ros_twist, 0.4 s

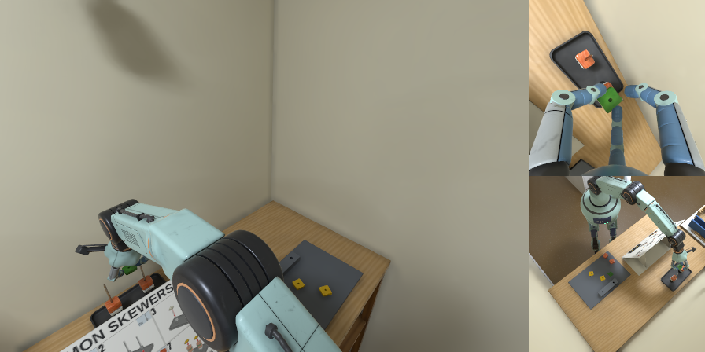R 628 470 192, 40 29 -87, 87 -43 25, 33, tips 0 -26 146, 19 11 145, -22 13 146. Base. Camera 58 191 738, 86 -19 -47, -21 -98 0

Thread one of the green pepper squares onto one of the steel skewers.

twist: {linear: {x: -0.043, y: 0.147, z: -0.011}, angular: {x: 0.00, y: 0.00, z: 0.00}}
gripper: {position: 0.018}
thumb: {thumb_x: 0.000, thumb_y: 0.000, thumb_z: 0.000}
index: {index_x: 0.000, index_y: 0.000, index_z: 0.000}
middle: {middle_x: 0.000, middle_y: 0.000, middle_z: 0.000}
cmd_vel: {linear: {x: 0.000, y: 0.000}, angular: {z: 0.000}}
